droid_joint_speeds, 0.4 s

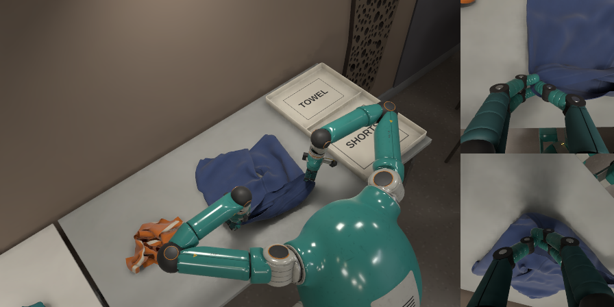R joints 102 74 -56 138 98 -91 -41, 366 -153 912, 8 7 -99, -65 76 0, 0, tips 0 -2 145, 12 -2 144, -12 8 149. L joints 100 81 -59 143 -90 89 -3, 376 191 894, 19 -1 -98, 0 -100 2, 0, tips 0 3 142, 12 -5 145, -12 -7 145. Torso joints 381. Base. Camera -383 630 2367, 55 -32 -77, -57 -82 -7

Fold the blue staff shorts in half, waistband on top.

[0.03, 0.11, 0.07, 0.02, 0.00, 0.03, 0.21, 1.00, 0.000, 0.000, 0.000, 0.000, 0.000, 0.000, 0.000, 0.000, 0.000, 0.14, 0.02, 0.07, -0.03, 0.13, 0.07, -0.01, 1.00, 0.000, 0.000, 0.000, 0.000, 0.000, 0.000, 0.000, 0.000, 0.000, 0.009, 0.000, 0.000, 0.000]
